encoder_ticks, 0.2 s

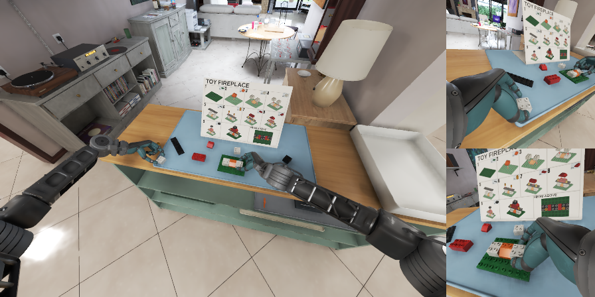R joints 74 34 -96 91 39 -28 103, 622 16 27, 3 69 -73, 100 -5 0, 21, tips 18 22 124, 17 71 125, 7 45 63, -10 44 55. L joints 39 65 -45 70 126 -58 -19, 573 406 30, -15 -67 -72, -98 21 0, 22, tips 15 -21 124, 15 -73 125, 6 -43 74, -10 -40 66. Torso joints 339. Base. Camera 234 16 617, 61 13 -78, 21 -98 0
2893,2430,957,3087,2492,1727,3224,21,18,22,124,17,71,125,7,45,63,-10,44,55,2497,2785,1537,2845,3484,1393,1830,22,15,-21,124,15,-73,125,6,-43,74,-10,-40,66,339,0,0,2048

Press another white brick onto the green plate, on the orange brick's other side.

2895,2431,957,3089,2494,1726,3223,27,16,18,124,16,76,125,6,44,69,-10,42,61,2491,2779,1535,2845,3481,1398,1831,16,15,-25,124,15,-68,125,6,-43,73,-10,-40,65,339,0,0,2048
